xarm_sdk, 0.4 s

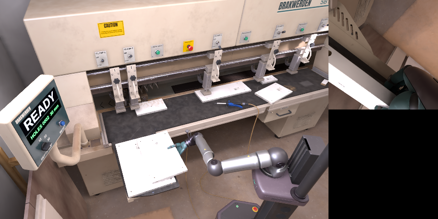R 716 -157 43, 85 48 22, 20 8 -98, 14, tips 14 34 124, 20 63 126, 4 63 126, -13 61 122, -28 57 109. Base. Camera 550 912 1327, 14 -76 -64, -98 -18 0
arm.set_servo_cartesian([716.4, -157.2, 43.2, -77.4, -1.4, -60.9])
arm.set_gripper_position(122)
arm.move_thumb(14.2, 34.2, 124.0)
arm.move_index(19.6, 62.9, 125.7)
arm.move_middle(4.0, 62.8, 125.7)
arm.move_ring(-13.1, 61.5, 122.2)
arm.move_little(-27.7, 57.2, 109.2)
base.move(0.0, 0.0, 0.0)

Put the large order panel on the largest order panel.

arm.set_servo_cartesian([719.1, -154.8, 29.3, -86.7, 0.6, -60.4])
arm.set_gripper_position(5)
arm.move_thumb(16.5, 63.3, 111.9)
arm.move_index(19.7, 40.2, 116.7)
arm.move_middle(5.0, 44.8, 116.9)
arm.move_ring(-11.7, 54.5, 120.0)
arm.move_little(-27.9, 55.4, 108.5)
base.move(0.1, 0.1, 0.0)
